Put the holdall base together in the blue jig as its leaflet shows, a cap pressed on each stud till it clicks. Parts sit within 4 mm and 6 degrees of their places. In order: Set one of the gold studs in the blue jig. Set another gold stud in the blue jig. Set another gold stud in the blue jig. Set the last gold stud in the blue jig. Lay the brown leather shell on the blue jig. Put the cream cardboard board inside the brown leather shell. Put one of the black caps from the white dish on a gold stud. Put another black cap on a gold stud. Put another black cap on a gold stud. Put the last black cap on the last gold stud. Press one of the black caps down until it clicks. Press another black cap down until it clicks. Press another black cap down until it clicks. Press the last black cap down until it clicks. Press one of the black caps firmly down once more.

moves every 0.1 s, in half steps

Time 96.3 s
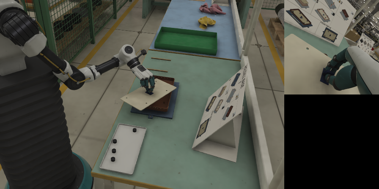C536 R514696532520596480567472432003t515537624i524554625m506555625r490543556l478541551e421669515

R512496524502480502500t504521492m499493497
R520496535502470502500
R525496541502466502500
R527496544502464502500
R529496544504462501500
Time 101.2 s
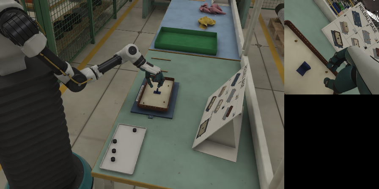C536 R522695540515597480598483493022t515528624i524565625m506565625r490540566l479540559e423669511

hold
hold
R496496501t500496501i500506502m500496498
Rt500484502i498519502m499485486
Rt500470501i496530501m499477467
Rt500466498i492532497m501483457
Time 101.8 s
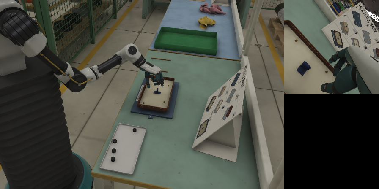C536 R522695540515597480598483493046t515507627i521590628m505545601r490540566l479540559e423669511

Rt500475497i494522496
Ri496510497
Rm500500495
Rm500501496
R495496497498500500500t500509501i499495501
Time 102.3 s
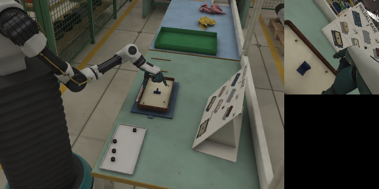C536 R522695540515597480598483493070t515489623i516605624m506543576r490540566l479540559e423669511

R485500472496496503500t500516501i499489501
R473502444492494503500i499486501
R460506415489490506500t500512500i500487500
R454506402487490506500t500513500i500488500
R451508396485488508500t500514500i500488500
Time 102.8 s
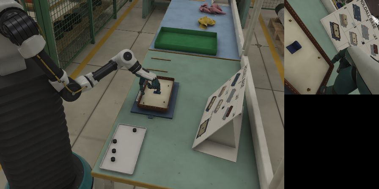C536 R515696524513596473599487501038t515511624i515585625m506544575r490540566l479540559e419674499

R451508394483488509500t500513500i500488500
R451508394483488509500t500510500i500488500
R451508396485488508500t500508500i500489500
R451508396485488506500t501506499i501492499m500500499r500500499
R453510396485488506500t500501500i500496500r500500501
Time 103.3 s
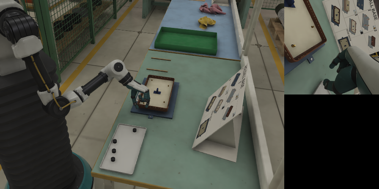C536 R503699498511592463599494512016t515525624i515568625m506544574r490540566l479540559e412677472

R454518398485488508500t501507498i501491498r500500499
R457528408487490508500t502519495i503480494m500500497r500500497l500500498
R467542432489492506500t500504499i500496499m500500501r500500499l500499500
R482550462t499494502i498508502r500500501
R492538487
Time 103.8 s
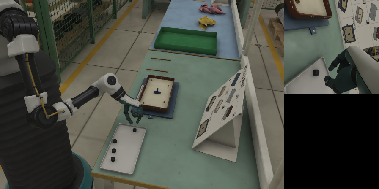C536 R496708481509589456598499519009t515530624i515564624m506544574r490540565l479539559e406670447

Ri499507502
hold
hold
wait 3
R503496504
hold
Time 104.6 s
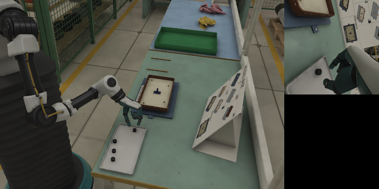C536 R495709480509589456598499519015t515525625i515567626m506544575r490540566l479539559e405670447

hold
hold
R498522502
R500542502498500502500
R500548502
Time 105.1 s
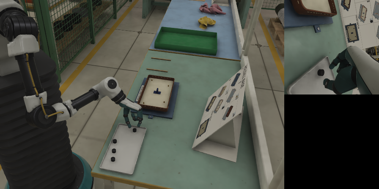C536 R496713481509589456598500519015t515525625i515567626m506544575r490540566l479539559e404672449

R500532502
R500516502
hold
hold
R498498502t500506500i500495500
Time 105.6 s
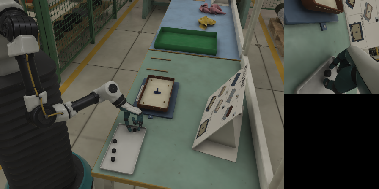C536 R496717481508589455598500519015t515525625i515567626m506544575r490540566l479539559e403673451

hold
Rt500506500i500494500
Rt500505500i501494500
Rt500505500i501494500
Rt500502499i500497499
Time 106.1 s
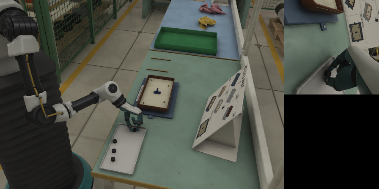C536 R496717481509589455598500519005t515532625i515562626m506544575r490540566l479539559e403673451

Rt501506498i501493497m500500498r500500499l500501499
Rm500500497r500500497l501501498
Ri501494499l501500497
Rm500500497r500500497l501500497
Rm500500497r500501498
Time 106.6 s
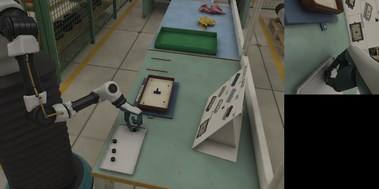C536 R496717481508589455598500519005t515532625i516561626m507544571r490540562l479539556e403673451

Rm500500497r500501498l500501499
hold
hold
R500466502500498500500
R501434506500496500500
R507412529500488498500
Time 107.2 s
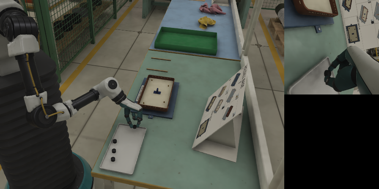C536 R496712481509589456598500520005t515532624i516561626m507544569r490541561l479540555e404671449

R508420553500478500500
R514444579500466500500
R516472591500460500500
R519492596500458500500
R519498596500458500500
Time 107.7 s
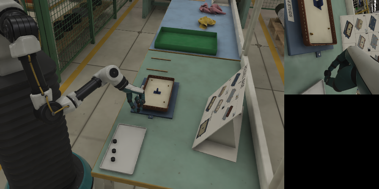C536 R500701500522589460588500548005t515532624i516561626m507544569r490541561l479540555e407675460

R519498594500458500500
R519498594500458500500
R519496592500458500500
R517496593502458500500
R517496593502458500500t500507499i501493498m500500499r500501499l500500499
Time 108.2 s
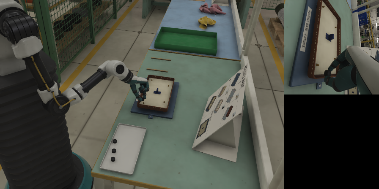C536 R506701523534589470566501575005t515532624i516561626m507544569r490541561l479540555e410678477

R516498591502458500500t500507498m500500498r500501498
R519496592502458498500i501492497l500501498
R518496592502458498500m500500498
R519496592500458500500r500500499
R518496590500458500500i501493498
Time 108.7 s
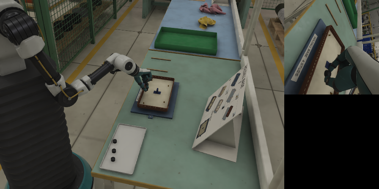C536 R511701545542589483537501593005t515532624i516560625m507544566r490542559l478541553e416676492

R518496590500458500500
R518496592502458500500
R518494592502458500500
R518496590502458500500
R518496590502456500500
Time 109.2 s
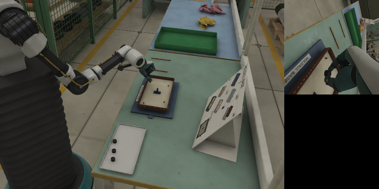C536 R516701568546589499502500600005t515532624i515560626m507544566r490542559l478541553e426669506

R516498587500460500500
R513508573500466500500
R510518553500476500500
R504516528502486500500
hold
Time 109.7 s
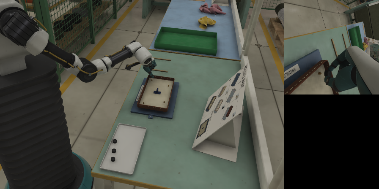C536 R519705582545589508481500598005t515532624i515560626m507544566r490542559l478541553e436659517

R496498501i501494498
Rt501505499i501495499
Rm500500501r500500501l500499501
Rt501506499
hold
hold
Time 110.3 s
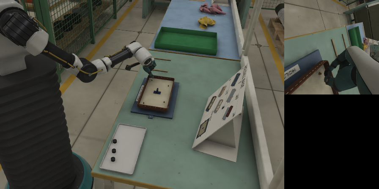C536 R519705582545589509481500598005t515532625i516561626m507544567r490542560l478540554e436659517

hold
R498510498
R497524496
R497528496
R498518498t500504499i500495499m500500501r500500501
R498508500t500501500i500498500r500500501
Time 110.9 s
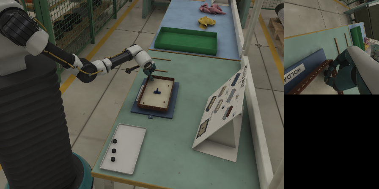C536 R519710581545589509481500598005t515532625i516561626m507544567r490542560l478540554e436659517

Rt500499500i500501500m500500499r500500499
Rt500497500i500503500m500500499r500500499
Rt500495500i500505500
Ri500505499m500500502r500500502l500500502
Ri500503499r500500503l501499503
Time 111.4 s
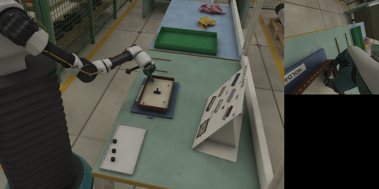C536 R519710581545589509481500598012t515528625i516566626m507544567r490542560l478540554e436659517

Rt500500499i500500499r500500503l501498503
Rm499500502l501499503
Rr500500502
Rm500500502
Rm500500502r500500502l500500501
Rm500500502
Rm500500502r500499501
R495482495t500498500i500502500m500500502
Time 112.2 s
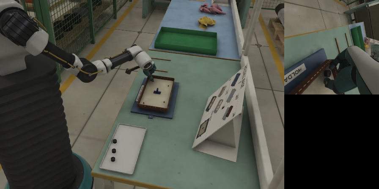C536 R519710581545589509481500598012t515528624i516566625m506544572r490541565l479539559e436659517

R492456487500502500500m500500502r500499501
R484444464500506500500m500500502
R473452433500512500500i499500500
R463472405498518500500
R459486395500520500500
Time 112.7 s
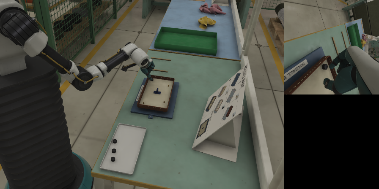C536 R516702573545589507486500599015t515526624i515568625m506543574r490540566l479539559e430667507

R459496393500520500500
R459500393500520500500
R459500393498522500500
R459498395498522500500
R459498395498520500500
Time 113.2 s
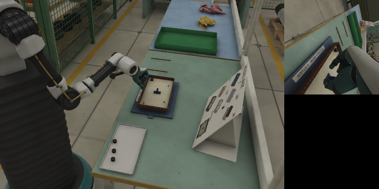C536 R506701544546589498505500600014t515526624i515568625m506543574r490540566l479539559e420675481

R461498395500520500500
R461498393500520500500
R461498393500520500500
R463498405500518500500
R470498422500516500500
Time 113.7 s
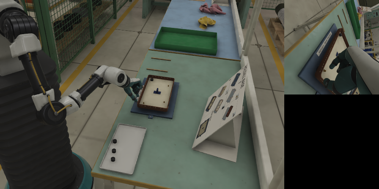C536 R497701519545589491521499598014t515526624i515568625m506543574r490540566l479539559e413668448

R478498449498512500500
R488498476
hold
R500498502500500500500
hold
